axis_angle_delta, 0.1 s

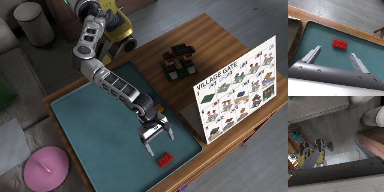R 282 -371 887, 0 0 -100, 0 -100 0, 110. L 124 836 851, -4 50 -86, 100 9 0, 94. Base. Camera 315 1066 1735, -25 -44 -86, -83 55 -4

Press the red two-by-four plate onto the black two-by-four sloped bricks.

right position: -0.1 0.0 0.0; rotation: -0.91 -0.39 -0.13 0.1
left position: -0.1 0.0 0.0; rotation: -0.09 -0.99 0.11 0.1
base: 1.6 0.0 0.0
